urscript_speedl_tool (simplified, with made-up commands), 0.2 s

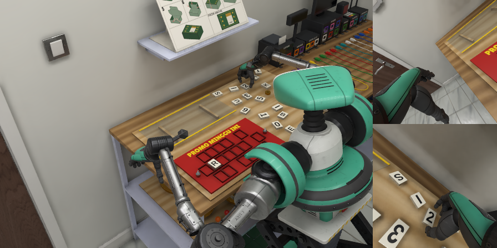R 254 1020 1621, 0 100 0, -65 0 76, 34, tips 15 13 124, 15 81 125, 6 43 74, -10 40 66, -22 39 59. L -165 917 914, 0 100 -1, 64 -1 -77, 96, tips 15 12 123, 21 -106 124, 4 -106 125, -13 -107 122, -28 -104 102. Base. Camera 1898, -3 62 79, 100 5 0

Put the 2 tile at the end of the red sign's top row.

right: speedl(in_tool([0.004, 0.001, 0.045, -0.02, 0.01, -0.02]), a=5)
right: rq_move(165)
right: set_thumb([-0.001, 0.007, 0.000])
right: set_index([0.000, -0.008, 0.000])
right: set_middle([0.000, 0.000, 0.000])
right: set_ring([0.000, 0.000, 0.000])
right: set_little([0.000, 0.000, 0.000])
left: speedl(in_tool([0.000, 0.000, 0.000, 0.00, 0.00, 0.00]), a=5)
left: rq_move(0)
left: set_thumb([0.000, 0.000, 0.000])
left: set_index([0.000, 0.000, 0.000])
left: set_middle([0.000, 0.000, 0.000])
left: set_ring([0.000, 0.000, 0.000])
left: set_little([0.000, 0.000, 0.000])
set_base([0.000, 0.000, 0.00])
